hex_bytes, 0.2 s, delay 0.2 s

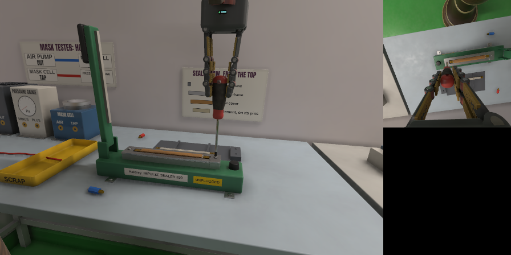R 66 46 482, 0 100 1, -96 -1 30, 31. Base. Camera 296, 1 29 96, 100 -3 0

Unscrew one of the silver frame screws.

7FE7DF8007F8800245FFF800800800
